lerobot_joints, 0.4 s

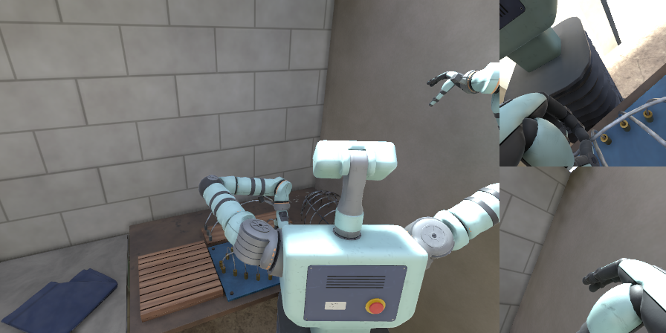R joints 136 98 -60 90 -118 99 -160, 378 -352 687, 62 35 -70, 78 -28 55, 81, tips 13 -10 103, 18 89 104, 3 90 105. L joints 89 55 -83 111 -91 104 62, 339 140 125, 8 21 -97, 93 35 15, 0, tips 15 -33 90, 16 -44 92, 6 -38 53. Torso joints 290. Base. Camera -548 240 827, 92 1 -40, 1 -100 0
{"right_j1.pos": 136.4, "right_j2.pos": 97.6, "right_j3.pos": -59.8, "right_j4.pos": 90.2, "right_j5.pos": -117.8, "right_j6.pos": 98.9, "right_j7.pos": -159.7, "right_grip.pos": 100, "right_thumb_x.pos": 12.6, "right_thumb_y.pos": -10.3, "right_thumb_z.pos": 103.3, "right_index_x.pos": 17.8, "right_index_y.pos": 89.0, "right_index_z.pos": 104.3, "right_middle_x.pos": 3.4, "right_middle_y.pos": 89.7, "right_middle_z.pos": 105.3, "left_j1.pos": 89.0, "left_j2.pos": 54.8, "left_j3.pos": -82.5, "left_j4.pos": 111.2, "left_j5.pos": -91.0, "left_j6.pos": 103.7, "left_j7.pos": 62.2, "left_grip.pos": 0, "left_thumb_x.pos": 14.7, "left_thumb_y.pos": -33.1, "left_thumb_z.pos": 90.4, "left_index_x.pos": 16.1, "left_index_y.pos": -43.7, "left_index_z.pos": 91.8, "left_middle_x.pos": 5.7, "left_middle_y.pos": -38.2, "left_middle_z.pos": 52.6, "t1.pos": 290.0, "forward.pos": 0.0, "left.pos": 0.0, "turn_left.pos": 0.0}

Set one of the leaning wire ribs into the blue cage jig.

{"right_j1.pos": 136.4, "right_j2.pos": 97.6, "right_j3.pos": -59.8, "right_j4.pos": 90.1, "right_j5.pos": -117.8, "right_j6.pos": 98.9, "right_j7.pos": -159.6, "right_grip.pos": 100, "right_thumb_x.pos": 12.6, "right_thumb_y.pos": -10.3, "right_thumb_z.pos": 103.3, "right_index_x.pos": 17.8, "right_index_y.pos": 89.0, "right_index_z.pos": 104.3, "right_middle_x.pos": 3.4, "right_middle_y.pos": 89.6, "right_middle_z.pos": 105.3, "left_j1.pos": 89.0, "left_j2.pos": 53.6, "left_j3.pos": -83.1, "left_j4.pos": 120.6, "left_j5.pos": -99.0, "left_j6.pos": 98.0, "left_j7.pos": 76.4, "left_grip.pos": 0, "left_thumb_x.pos": 17.7, "left_thumb_y.pos": -51.2, "left_thumb_z.pos": 77.8, "left_index_x.pos": 20.0, "left_index_y.pos": -25.7, "left_index_z.pos": 75.8, "left_middle_x.pos": 5.8, "left_middle_y.pos": -38.2, "left_middle_z.pos": 52.5, "t1.pos": 290.0, "forward.pos": 0.0, "left.pos": 0.0, "turn_left.pos": 0.0}
